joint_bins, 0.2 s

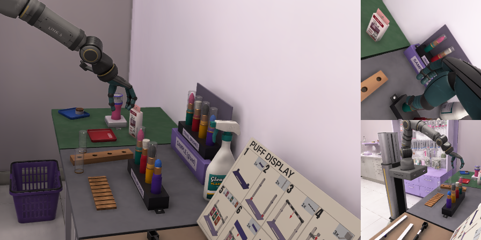R joints 32 22 28 103 11 23 -33, 556 -22 205, 2 -2 -100, 97 26 1, 37, tips 13 15 104, 18 64 105, 3 64 106. Torso joints 520. Base. Camera 254 -1316 623, 35 88 -32, 94 -34 9

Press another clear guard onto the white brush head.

134 123 145 154 139 111 115 116 128 128 128 128 128 128 128 128 128 128 128 128 128
